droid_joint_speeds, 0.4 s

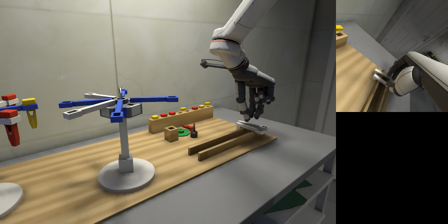R joints -3 32 96 -69 69 85, 663 -116 94, -9 -10 -99, 28 -96 7, 19, tips 21 46 177, 33 87 178, 9 86 178, -14 57 94, -30 56 84. Torso joints 461. Base. Camera 64 407 329, 91 -31 -29, -33 -94 -2

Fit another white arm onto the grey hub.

[-0.01, 0.08, -0.02, -0.01, 0.01, 0.10, 0.86, 0.000, 0.000, 0.000, 0.000, 0.000, 0.000, 0.000, 0.000, 0.000, 0.000, 0.000, 0.000, 0.000, 0.000, 0.000, 0.000, 0.000, 0.000, 0.000]
